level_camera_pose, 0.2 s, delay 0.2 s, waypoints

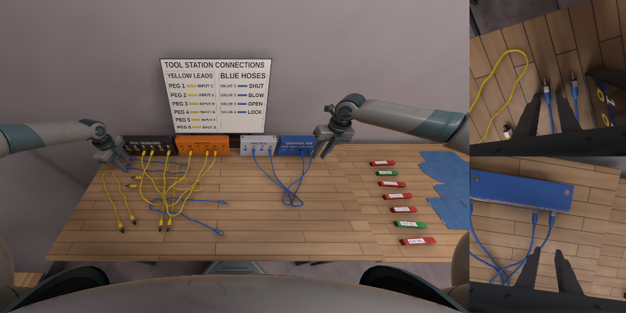R 380 582 455, 0 100 0, 100 0 0, 29. L -546 687 463, 0 100 0, 14 0 99, 30. Base. Head 0 52. Camera 700, 0 79 61, 100 0 0
R595645364500600500600500500029 L364672366500600500514500599030 B500500500 E500500

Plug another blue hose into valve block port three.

R595645364500600499600500500029 L364672366500600500514500599000 E497498
